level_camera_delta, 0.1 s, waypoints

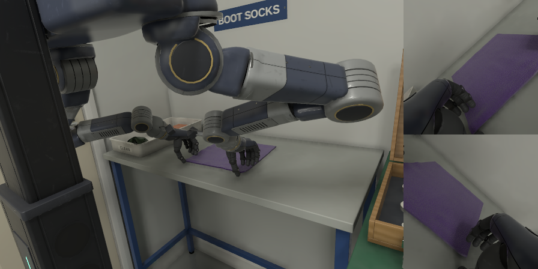R 86 358 780, 11 98 18, 52 -21 83, 41, tips 15 19 124, 21 75 125, 4 75 126, -13 75 122, -28 77 109. L -88 358 926, 17 98 14, -72 22 -65, 41, tips 15 -19 124, 21 -74 125, 4 -75 125, -13 -75 121, -27 -77 110. Base. Camera 384, -3 29 96, 99 11 0

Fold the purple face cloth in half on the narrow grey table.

R496501495497500502499t500500500i500500500m500500500r500500500l500500500 L496500496498500503501i500500500m500500500r500500500l500500500 B500500500
